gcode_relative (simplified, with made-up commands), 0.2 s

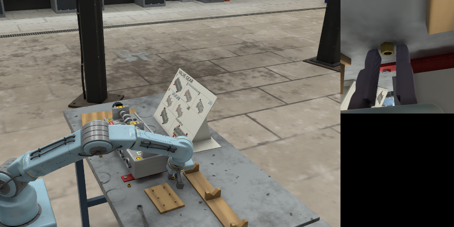R 648 -144 18, -1 42 -91, -100 -1 1, 20. Base. Camera 83 -1295 922, 39 81 -43, 90 -43 1

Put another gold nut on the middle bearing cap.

G91 G1 X0.0 Y0.0 Z0.0 A0.0 B0.0 C0.0 S0.0
